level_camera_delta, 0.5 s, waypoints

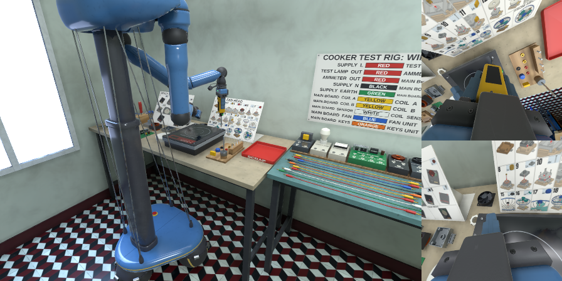R -100 452 1562, 24 51 82, 93 13 -35, 0. L 66 360 1489, -1 100 -1, 32 0 -95, 46. Base. Camera 612, -1 38 92, 100 2 0

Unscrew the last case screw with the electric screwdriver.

R500500500 L501519497500500500487 B500500500
